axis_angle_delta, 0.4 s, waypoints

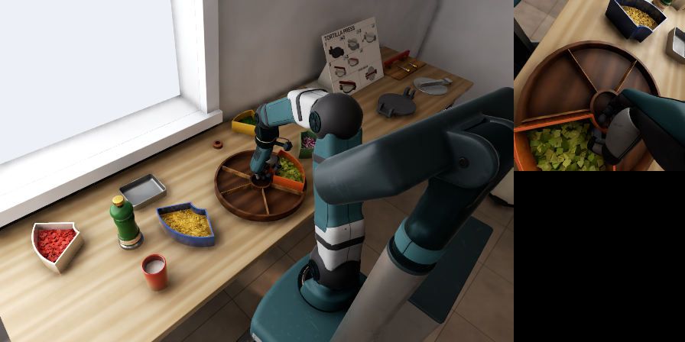R 423 -210 842, -25 -55 -80, 33 73 -60, 2, tips 18 34 107, 19 55 107, 6 45 63. Camera -64 457 1645, 46 -55 -69, -72 -69 7

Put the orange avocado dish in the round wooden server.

position: 0.0 0.0 0.1; gripper: 0.6; thumb: 0.0 -0.4 0.0; index: -0.1 0.4 0.0; middle: 0.0 0.0 0.1
